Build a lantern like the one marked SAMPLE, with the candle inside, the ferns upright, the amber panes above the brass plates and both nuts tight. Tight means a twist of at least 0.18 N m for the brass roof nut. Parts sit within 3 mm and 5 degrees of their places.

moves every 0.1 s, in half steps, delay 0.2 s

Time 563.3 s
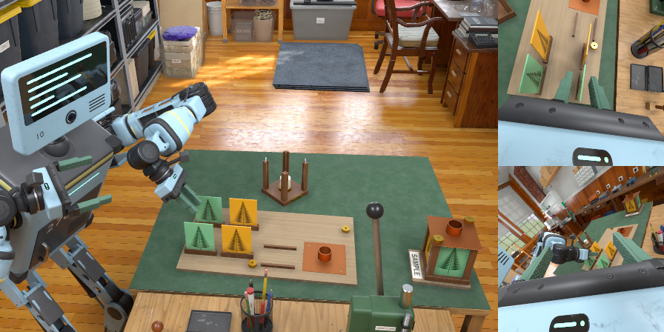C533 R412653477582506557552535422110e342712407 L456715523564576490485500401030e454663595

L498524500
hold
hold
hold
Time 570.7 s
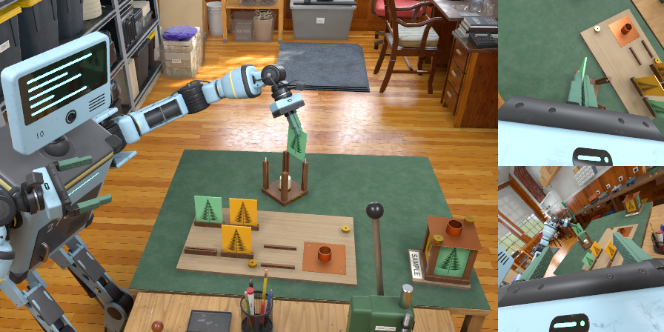C533 R412653477582506557552535422110e342712407 L538701606539579453423499436002e446683646

L500508500496502497500
L497508504495502497500
L497508505495500495500
L497506504495500497500
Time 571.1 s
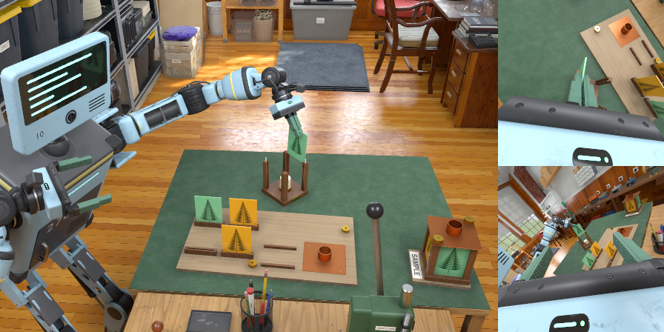C533 R412653477582506557552535422110e342712407 L538703606539578451423499436002e445684648

hold
hold
hold
L497520504500498498500
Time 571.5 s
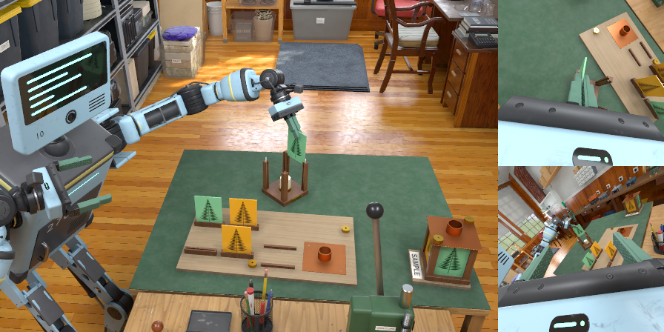C533 R412653477582506557552535422110e342712407 L538703606540576449423499436002e444686649

L497540504499498496500
L497552504
L500554502
L500556500
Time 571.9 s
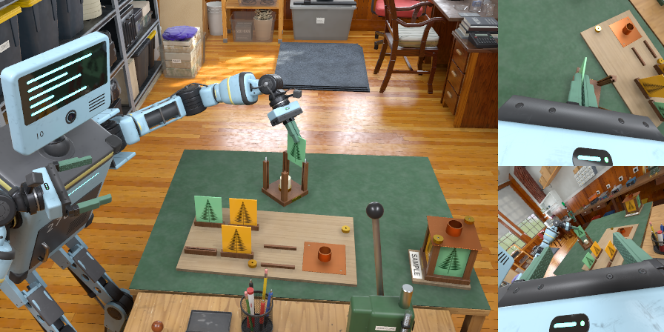C533 R412653477582506557552535422110e342712407 L537710607542575449423500436002e442689653

L500554500
L500554500e494510509
L500552500e495506507
L500542500
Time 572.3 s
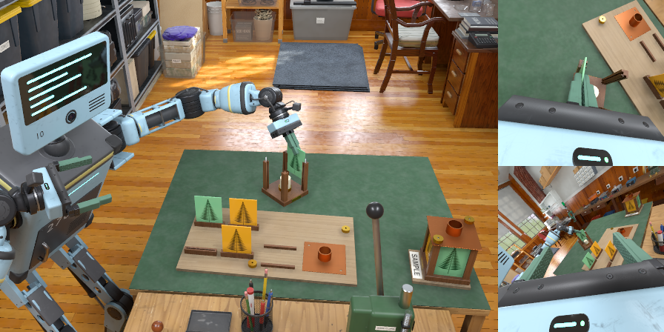C533 R412653477582506557552535422110e342712407 L537723607542575449423500436002e441692655

L500530500
L500516500
hold
hold
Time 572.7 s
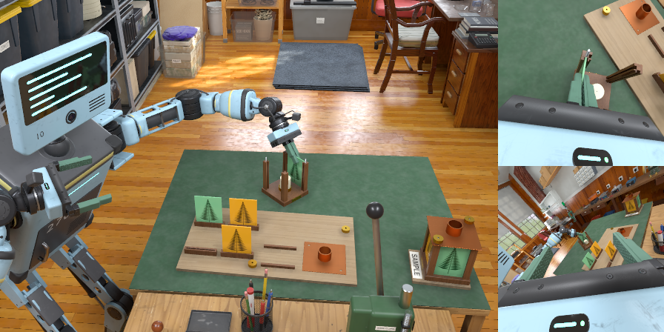C533 R412653477582506557552535422110e342712407 L537730607542575449423500436002e440694655

L500500500500500500516
hold
hold
hold
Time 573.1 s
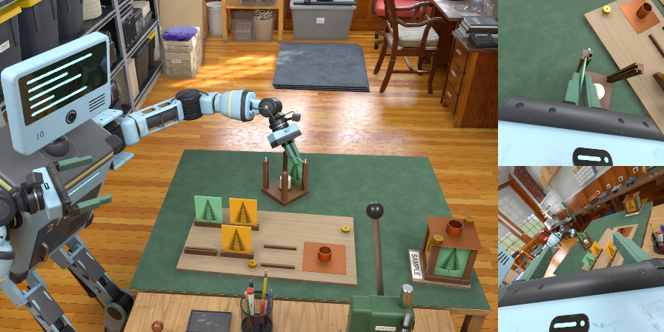C533 R412653477582506557552535422110e342712407 L537730607542575449423500436018e440694655

hold
hold
L497472505
L492446509500500500512
L485438503500498500500
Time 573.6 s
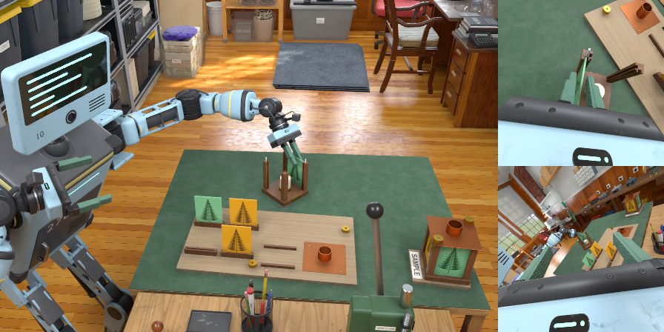C533 R412653477582506557552535422110e342712407 L537728607542575449423500436018e440693655

L479446492500496500500
L472462468500492500500
L464480446500488500500
L456492426500482498500
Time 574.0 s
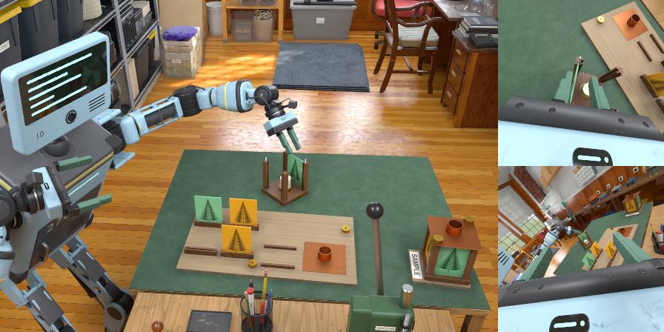C533 R412653477582506557552535422110e342712407 L533716605544575450426500433030e438691658

L450498414498480498500
L447500410498480500500
L445500407498478500500
L447500410498478498500e516484479
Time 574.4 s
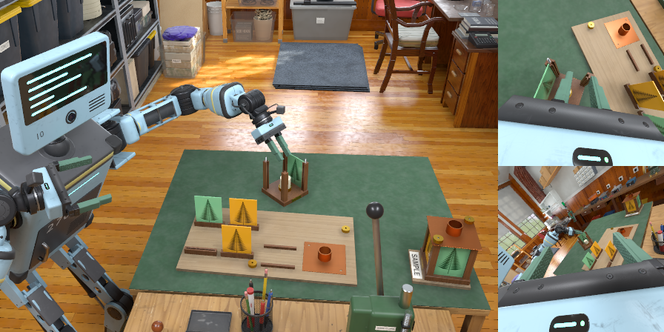C533 R412653477582506557552535422110e342712407 L522715587552574457436500423030e437691659

L447500410498480498500
L447498410498480500500
L445500409498478500500
L445500407498478500500
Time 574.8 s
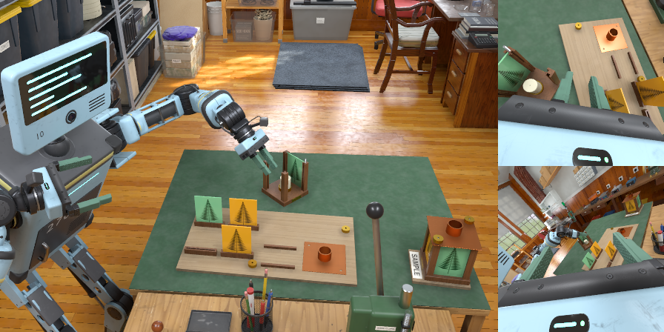C533 R412653477582506557552535422110e342712407 L510715567559573465449501414030e442688653

L447500410498478500500e546476424
L447500410498478500500e544468413
L445500409498480498500e541472406
L444500411500480498500e537476395
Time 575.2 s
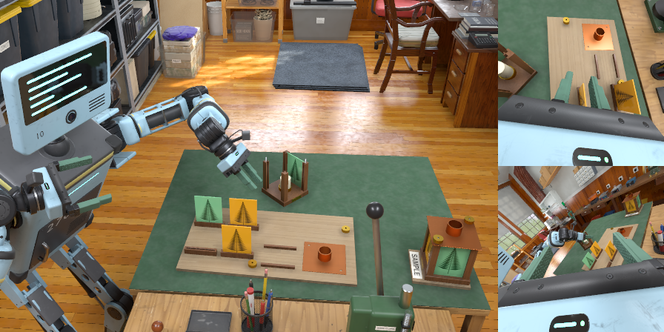C533 R412653477582506557552535422110e342712407 L498715547565572475464500407030e452682637

L446500412500478500500e531476386
L449500416498480500500e521476388
L453500427498484498500
L464504444500486498500
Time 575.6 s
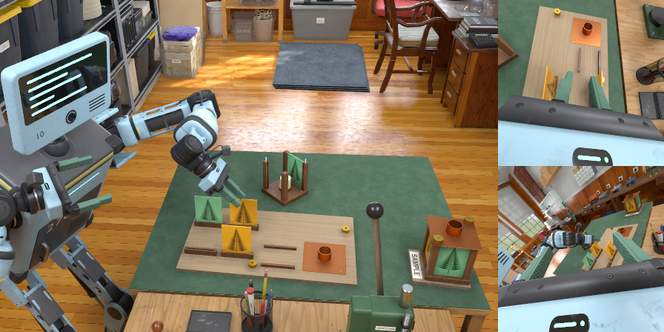C533 R412653477582506557551535422110e342712407 L487715528569571485478500402030e458677613

L476510458500490500500
L486522477
L495530493
L498520500
